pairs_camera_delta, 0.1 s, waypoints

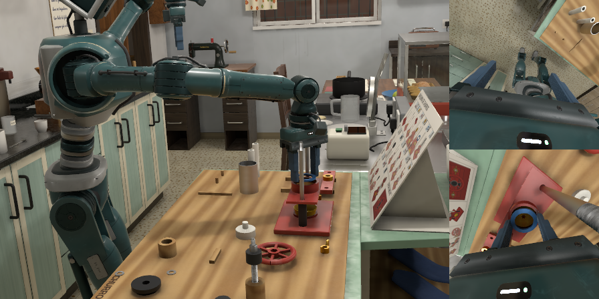R 195 60 1340, 6 96 27, -85 19 -49, 51. L -148 -342 1794, 6 96 27, 13 26 -96, 110. Base. Camera 1442, -6 -96 -27

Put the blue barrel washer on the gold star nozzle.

R: position x=+0 y=+7 z=+1 rotation rx=+0.1 ry=-0.1 rz=-0.7 grip=-9 | L: position x=+0 y=+0 z=+0 | base forward=+0 left=+0 turn_left=+0.0
